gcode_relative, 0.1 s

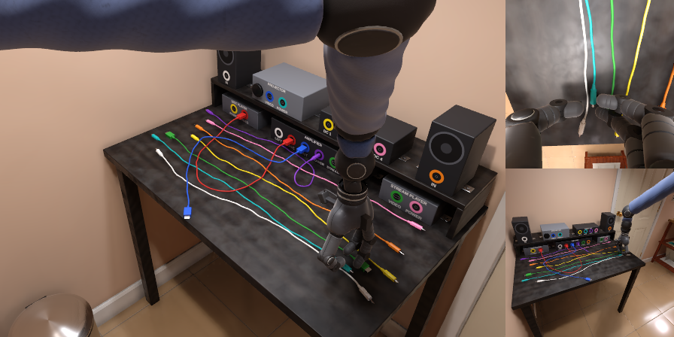R 204 -945 34, -9 -5 -99, 49 -87 0, 19, tips 0 -21 158, 15 19 160, -15 21 178. Base. Camera -411 -650 775, 80 -10 -60, -12 -99 1

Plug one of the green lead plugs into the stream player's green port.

G91 G1 X0.5 Y-0.9 Z-3.5 A0.0 B0.0 C0.0 S17.8
